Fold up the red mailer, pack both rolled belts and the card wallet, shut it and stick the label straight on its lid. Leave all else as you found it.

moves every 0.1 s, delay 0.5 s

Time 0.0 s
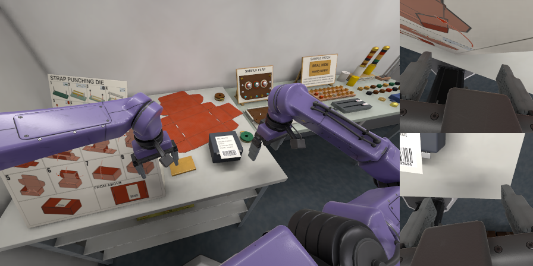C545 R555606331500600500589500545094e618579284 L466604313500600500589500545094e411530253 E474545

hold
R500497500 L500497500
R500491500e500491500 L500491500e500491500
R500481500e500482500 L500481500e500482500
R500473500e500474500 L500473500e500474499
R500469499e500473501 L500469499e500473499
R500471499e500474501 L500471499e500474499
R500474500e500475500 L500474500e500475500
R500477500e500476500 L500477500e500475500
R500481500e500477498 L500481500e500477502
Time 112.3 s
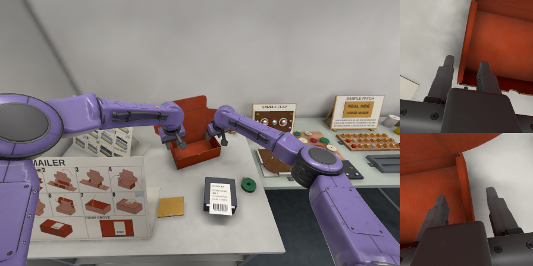C542 R516633391485592537593500538055e574578303 L468625364490596524593500538035e429535289 E498542

R507495488495500498500
hold
hold
hold
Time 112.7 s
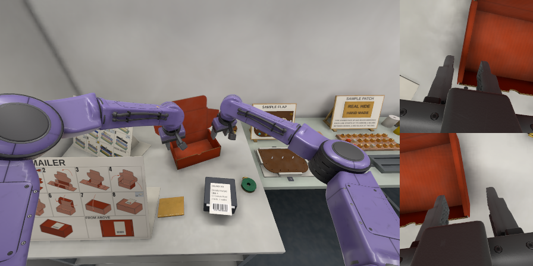C542 R524624379490596525593500538055e584571300 L468624364490596525593500538035e429535289 E498542

hold
hold
R500499500
R500498499
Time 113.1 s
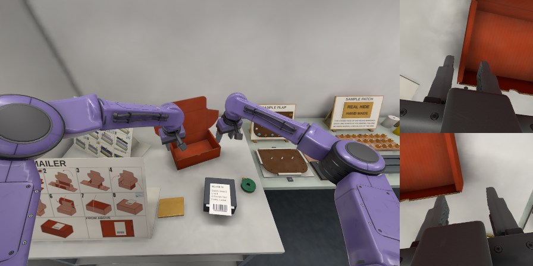C542 R526624374492598520593500538055e585571300 L468626364489596525593500538035e429536289 E498542

R500497498
R500498498
hold
hold
hold
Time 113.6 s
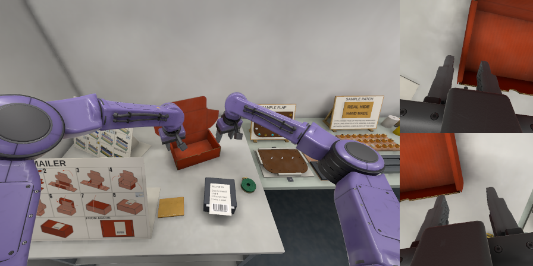C542 R526624375492598519593500538055e585571300 L468626364490596525593500538035e429536289 E498542

B500500507
B500500522
R499500500 L499500500 B500500542
R496500500 L497500500 B500500558
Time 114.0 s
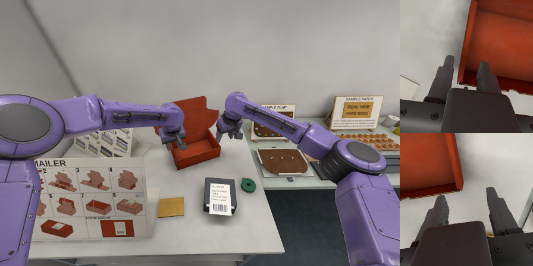C542 R526623374492598519593500538055e585571300 L468626364490596525593500538035e429536289 E498542

L496500500 B500500566
B500500568
B500500563
L501499499 B500500552
B500500536
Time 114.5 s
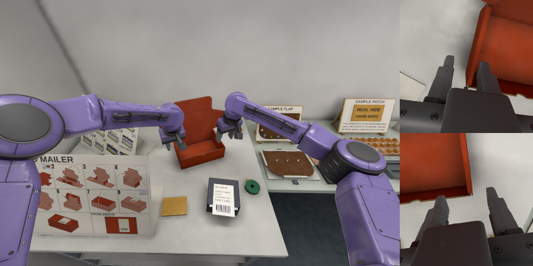C542 R526623374492598519593500538055e585571300 L468626364489596525593501538035e429536289 E498542

R502500500 L501500500 B500500517
L502500500
R503500500 L503500500
hold
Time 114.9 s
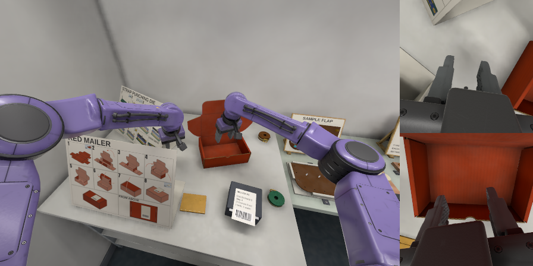C542 R526623374493598519593500538055e585571300 L468626364490596525593500538035e429536289 E498542

hold
hold
R495502484499493499539
R491504468498486498500
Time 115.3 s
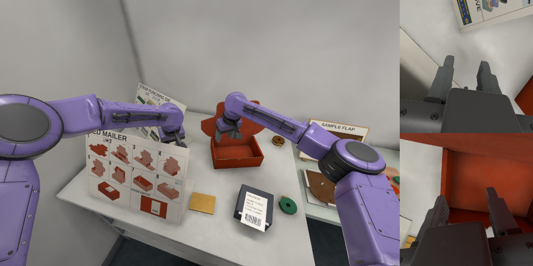C542 R526623374493598519593500538055e585571300 L468626364490596525593500538035e429536289 E498542

R487506453498480497500e519503492
R485506448498478497500
R484507446497477497500
R484507446496477497500
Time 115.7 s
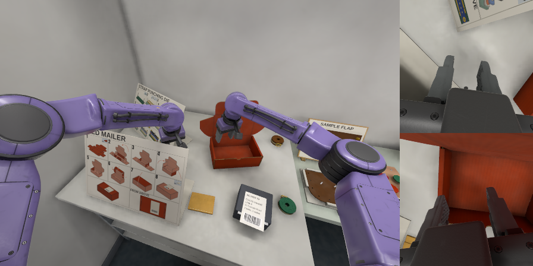C542 R526623374492598519592500538055e586571300 L468626364490596525593500538035e430536289 E498542

R484508446496476497500e508503496
R485507446497476497500e508505496
R485508446497476497500e504506498
R485510446497477496500e502503499
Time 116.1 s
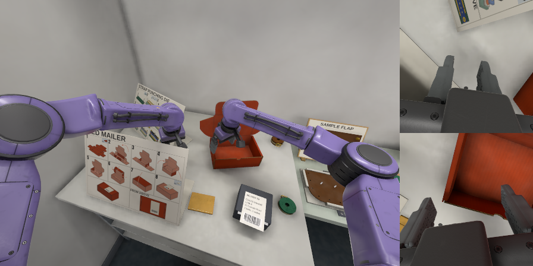C542 R521625358492598516581498559094e592571297 L468626364490596525593500538035e429536289 E498542

R485514447496477496500e499506501
R485516448496477497500
R486516451496478497500
R488515457497480497500
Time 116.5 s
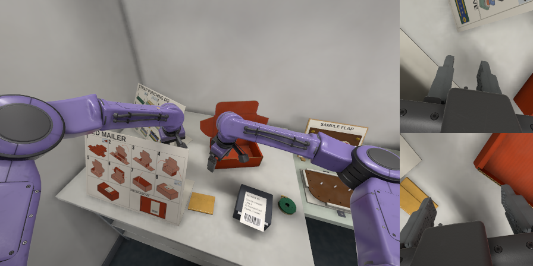C542 R516628339492599510560497580094e595572295 L468626364490596524593500538035e429536289 E498542

R492510471498487498500
Re498506501
hold
hold
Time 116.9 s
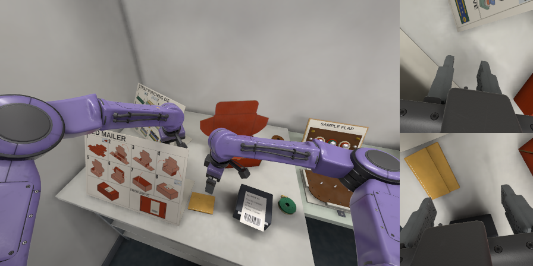C542 R511633320494600504535499594094e595574296 L468626364490596524593500538035e429536289 E498542

R501500501500500500500
R498503500
R490514502
R481527504500501500500
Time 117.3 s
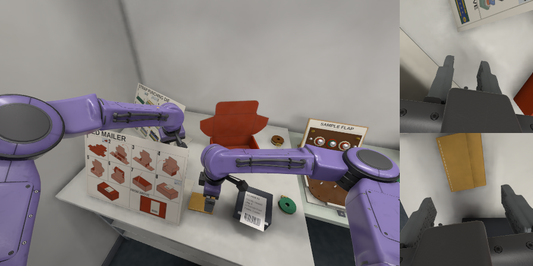C542 R508636311496600501520500598094e593576297 L468626364490596525593500538035e429536289 E498542

R478537506
R481539505e481523506
R489535503e489523502
R496528501e496520499
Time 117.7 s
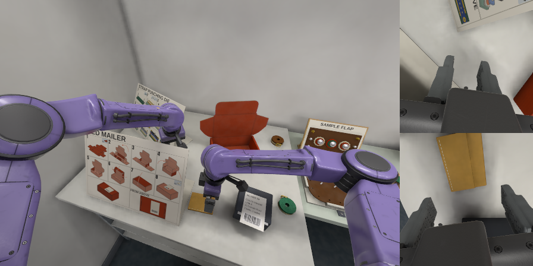C542 R508637311496600501520500598094e592576297 L468626364489596525593500538035e429536289 E498542

R500516500
hold
hold
hold
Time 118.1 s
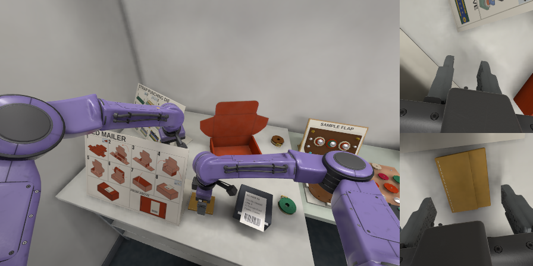C542 R501649312496600500521500598094e585583299 L468626363490596525593500538035e430536289 E498542

R500500500500500500464
hold
hold
hold
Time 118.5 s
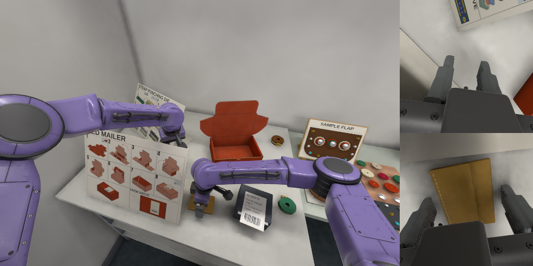C542 R500655313496600501521500598094e584586299 L468626364490596525593500538035e429536289 E498542

hold
hold
hold
hold
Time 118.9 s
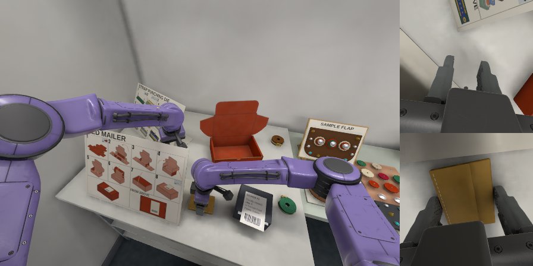C542 R500655313496600501521500598070e584586299 L468626364490596525593500538035e429536289 E498542

R500497500
R500479500
R500458500e503476502
R500443501e503469502
R501442502500501500500e503468501
R505455509500506500500e503472499
R509470518500511500500e505481498
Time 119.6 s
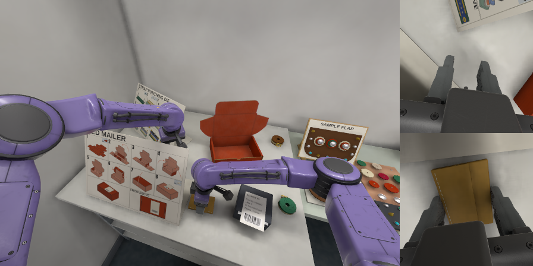C542 R500654313496600501521500598067e585585299 L468626364490596525593500538035e429536289 E498542

R514486529500517500500e507491497
R518494536500521500500
R520499540500523500500
R520500540500524500500
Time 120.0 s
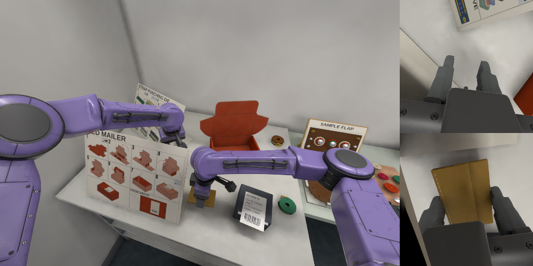C542 R501634314496600502523500597067e586574300 L468626364490596525593500538035e429536289 E498542

R520500540500524500500e502499499
R520500540500524500500e502501499
R520501540501523500500e500501500
R520500541501523500500e498500501
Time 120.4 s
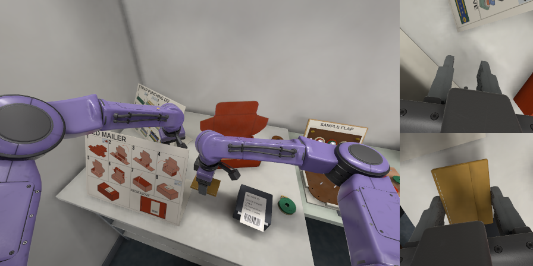C542 R506630323496600502542500591067e589571299 L468626364490596525593500538035e429536289 E498542

R520500540501523500500
R520500540500524500500
R520501540500524500500
R520500540501524500500e490500504
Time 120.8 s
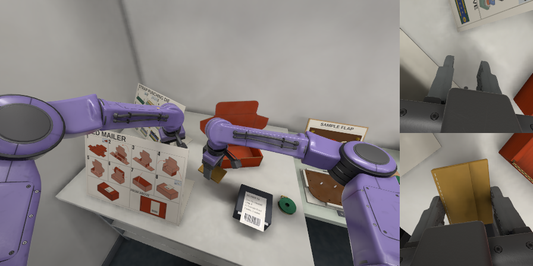C542 R513630338496600502567501574067e589570298 L468626364490596525593500538035e429536289 E498542

R520500540501523500500e486502506
R520500539501523499500e484504506
R520500538500523499500
R518500535501521500500
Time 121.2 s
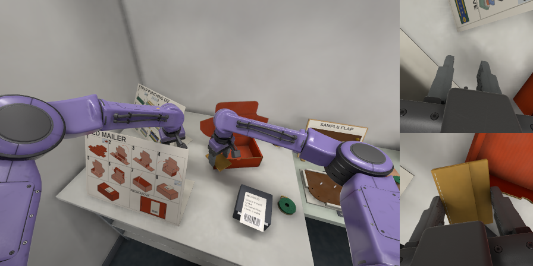C542 R521631354498600503588501548067e587570299 L468626364490596525593500538035e429536289 E498542

R512500524501514500500
R506500512
hold
hold
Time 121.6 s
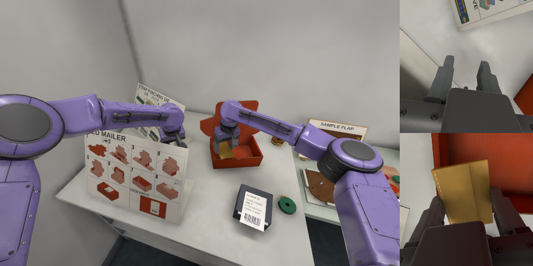C542 R527630367499600504597500524067e581571301 L468626364490596525593500538035e429536289 E498542

R499499499500500500500
hold
hold
hold
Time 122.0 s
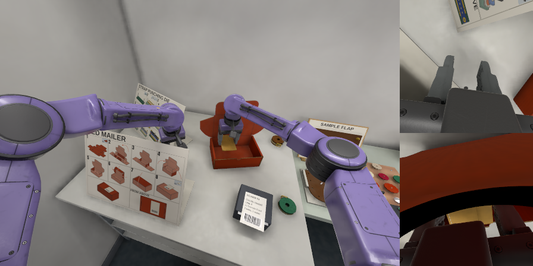C542 R532631375500600505600500508067e578571302 L468626364490596525593500538035e429536289 E498542

hold
R500519500
R499538500
R499554500e495526501
R499553500e494526501
R500543500e495523500
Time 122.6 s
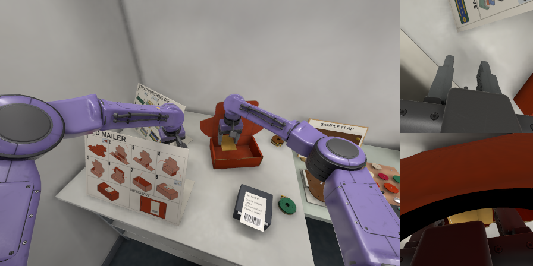C542 R531631375500600505600500508067e578571302 L468626364490596525593500538035e429536289 E498542

R500528500
R500514499
hold
hold
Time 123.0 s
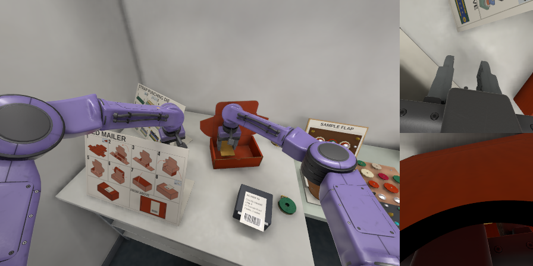C542 R531648375500600504600500508067e576578302 L468626363490596524593500538035e429536289 E498542

hold
R500500500500499500511
hold
R500500500500500500500
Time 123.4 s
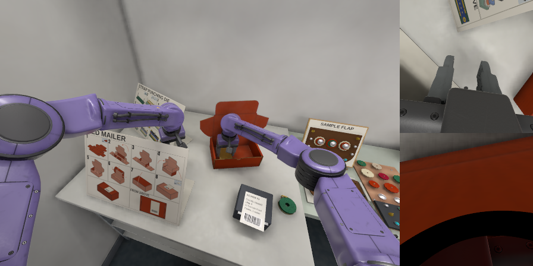C542 R531654375500600505600500508067e575582303 L468626364490596525593500538035e429536289 E498542

hold
hold
hold
R500497500
R500482500
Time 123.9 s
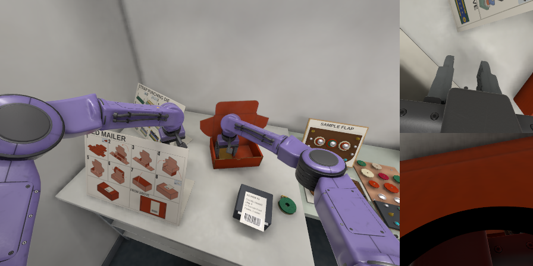C542 R531654375500600505600500509078e575582303 L468626364490596525593500538035e429536289 E498542

R500464500
R500448500e507476500
R503444500e507477499
R512452502502501500500
R524466504504503500500
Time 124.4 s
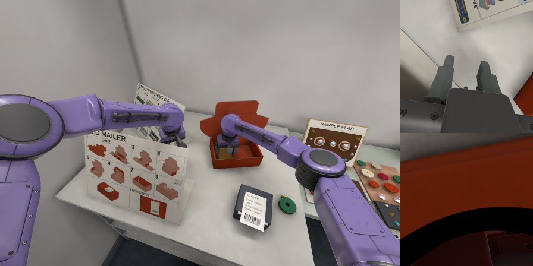C542 R531652375500600504600500508078e575581303 L468626364490596525593500538035e429536289 E498542

R541481507507505499500
R555490510509507499500e539495484
R565494512510508499500e542500481
R567496512510508499500e540501479
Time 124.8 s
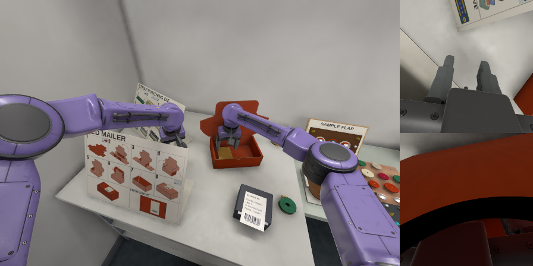C542 R532636375500600505600500508078e578572302 L468626364490596525593500538035e429536289 E498542

R567495512511508499500e537501479
R566496511511508499500e534501478
R566495512511508499500e531503477
R566495511511508498500e527502478
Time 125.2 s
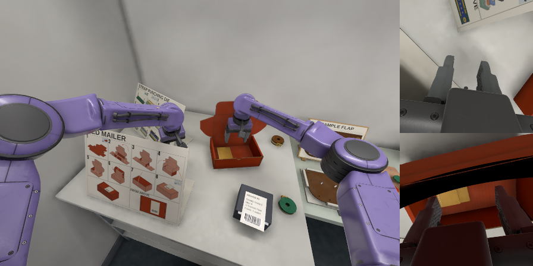C542 R550628378501599516600498501078e591569297 L468625364490596524593500538035e429536289 E498542

R567494512511508498500e523504481
R566495512511508498500e520505482
R558500512511508499500
R548509513510507499500
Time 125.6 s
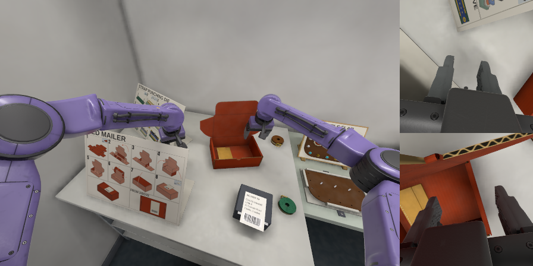C542 R574627383504596528600498490078e604570290 L468626364490596525593500538035e429536289 E498542

R534520515509506499500
R523527517508505499500
R511523512505504499500
hold
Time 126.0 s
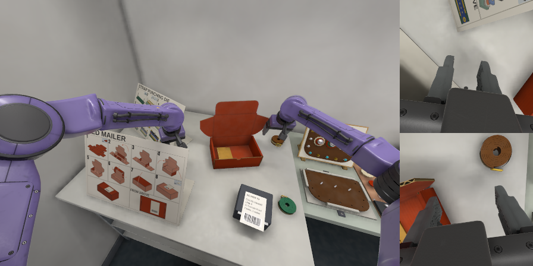C542 R595625386509592539598498481078e611572283 L468626364490596525593500538035e429536289 E498542

R499502501501501500500
hold
hold
hold
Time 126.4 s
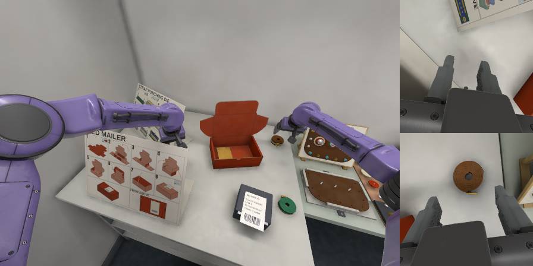C542 R607632392513587548597500474078e611575283 L468626364490596525593500538035e429536289 E498542

hold
R500501501
hold
hold
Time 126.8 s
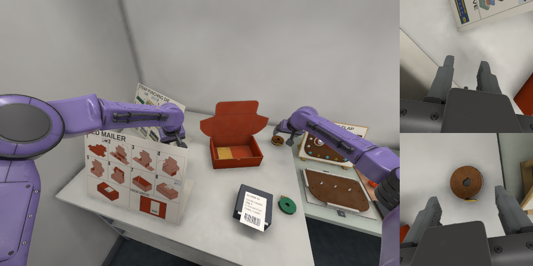C542 R607634393514586549596500473078e611575283 L468626364490596525593500538035e429536289 E498542

R499500500
hold
hold
R501513510500500500516
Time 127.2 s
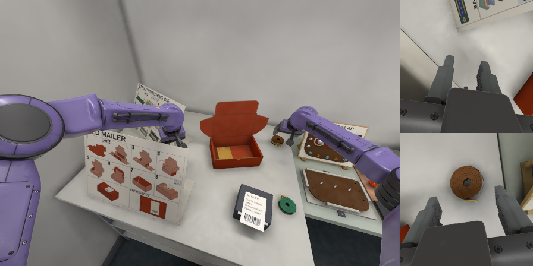C542 R607634393514586549596500473078e611575283 L468626364490596525593500538035e429536289 E498542

R503527519
R504539523
R503540519
R502535511
R501527504e487517506
R501516500
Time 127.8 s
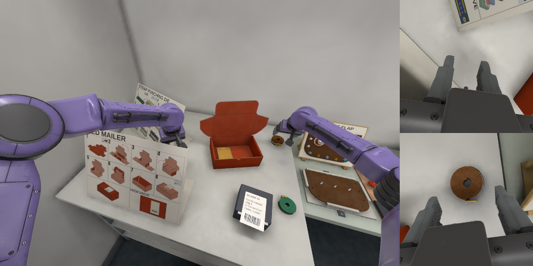C542 R608638396514586549596500473094e607577287 L468626364489596525593500538035e429536289 E498542

hold
R500502500
hold
hold
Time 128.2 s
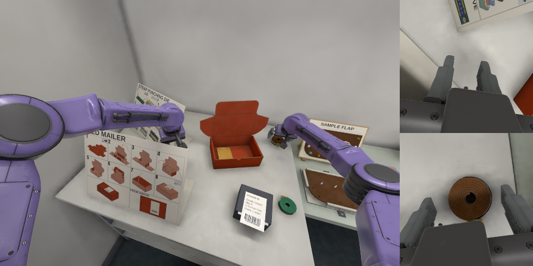C542 R609651401514586548596500473094e599584292 L468626363490596525593500538035e429536289 E498542

R500499500500501500460
R500499500500501500460
R500500500500500500464
R500500500
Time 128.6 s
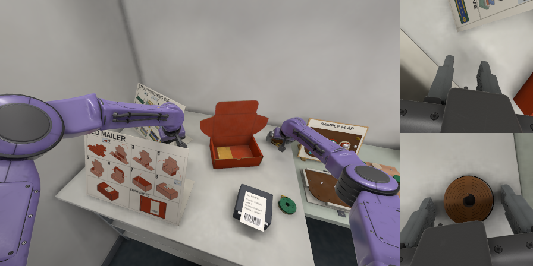C542 R609653401514586549596500473094e599585292 L468626364490596525593500538035e429536289 E498542

hold
hold
hold
hold
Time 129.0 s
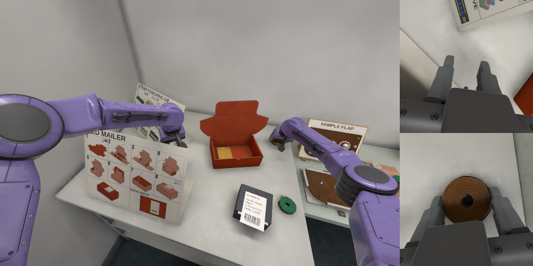C542 R609652401514586549596500472065e598585292 L468626364490596525593500538035e429536289 E498542

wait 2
R500493500
R500480500
R500462500
R500446499
R498442496e514477492
R496448490500499500500e518480488
R490462480500497500500e525486480
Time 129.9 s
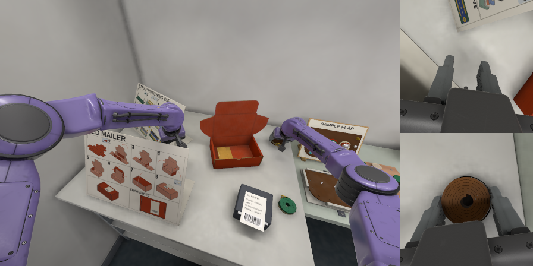C542 R609650401514586549596500472065e599584292 L468626363489596524593500538035e429536289 E498542

R483474467499494500500
R472486459499492500500
R460494459498490500500
R449500464498490501500
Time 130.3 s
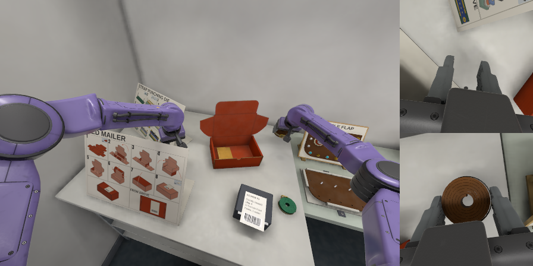C542 R608630399514586549596500473065e604576289 L468626364490596524593500538035e429536289 E498542

R442504469498490501500
R438506475498490501500e501500499
R435506482498489500500e493502509
R434506490498489500500e486502517
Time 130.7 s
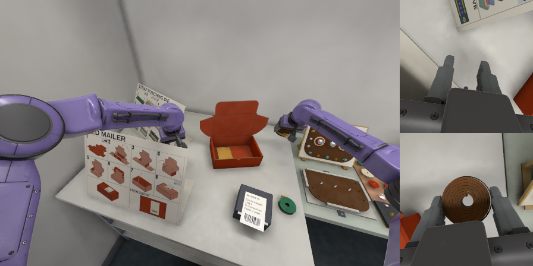C542 R599625387510586550598499481065e615572279 L468626364489596524593500538035e429536289 E498542

R432505496499489500500e480502523
R437505500499491501500
R446504501499492501500
R463502500499494500500
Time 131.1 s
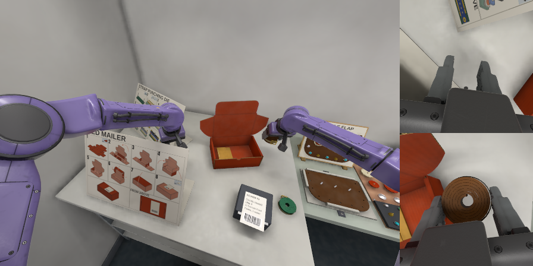C542 R579626378504587549600500493065e616572277 L468626364489596524593500538035e429536289 E498542

R481500499
R494500499500499500500
hold
hold
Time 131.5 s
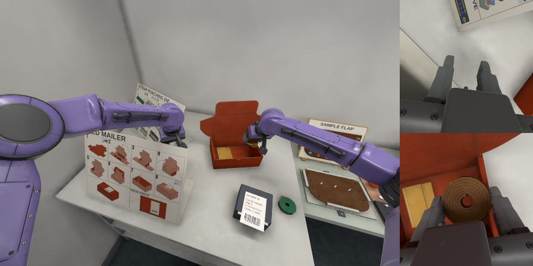C542 R556628377498588547600500505065e609572285 L468626364490596525593500538035e429536289 E498542

hold
R502518500
R503537499e500516500 Le501500500
R503553499
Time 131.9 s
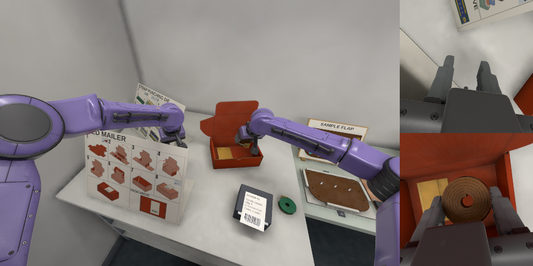C542 R551629377496588547600500508065e607571287 L468626364489596525593500538035e429536289 E498542

R502553500
R501542500
R500529499
R499513499
R500505499
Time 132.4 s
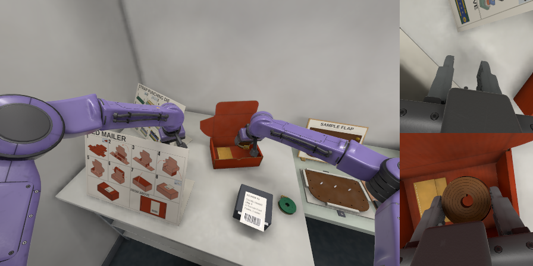C542 R552639377497588546600500508065e606576288 L468626364490596525593500538035e430536289 E498542

R500500500
hold
hold
R500500500500500500511
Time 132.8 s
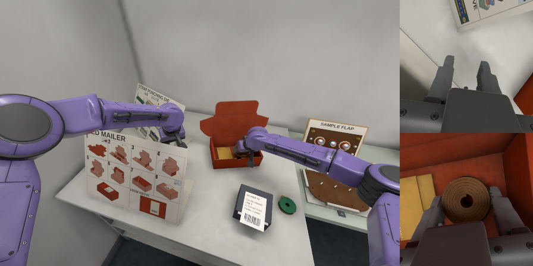C542 R552651377497588547600500508065e605580288 L468626364490596525593500538035e430536289 E498542

hold
hold
hold
hold
hold
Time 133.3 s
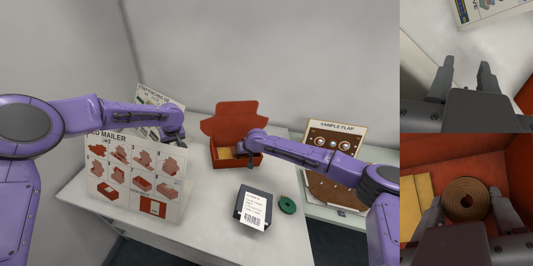C542 R552652377496588547600500508069e605580288 L468626364490596525593500538035e429536289 E498542

R500488500
R500468500e504491498
R500451499e508485494
R501446496e509483493
R506455487499498499500
R512470475496495499500
R519485460493491498500
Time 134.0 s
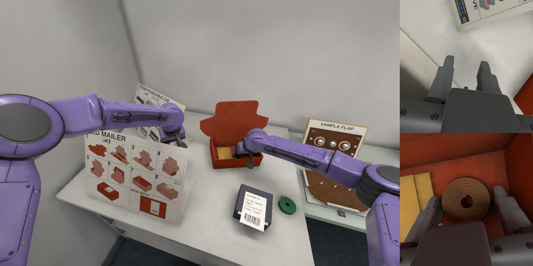C542 R552650377496588547600500508076e606578288 L468626364490596524593500538035e429536289 E498542

R525494449491489497500
R529498441490488496500e532500459
R530500438489488496500
R530500437489487496500
